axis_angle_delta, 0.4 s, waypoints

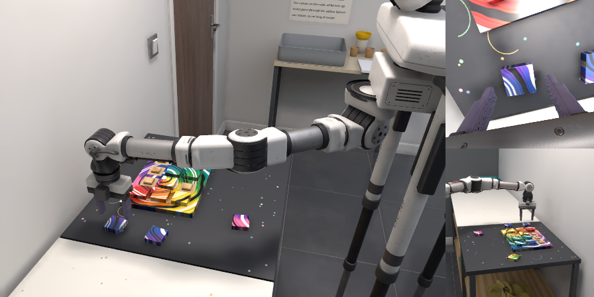R 886 237 55, -1 -1 -100, -100 7 0, 70. Base. Camera 438 934 749, 17 -83 -52, -98 -22 3

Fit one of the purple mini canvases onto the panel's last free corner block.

position: 0.1 0.1 -0.6; rotation: 0.22 -0.11 -0.97 0.7
base: 0.0 0.0 0.0
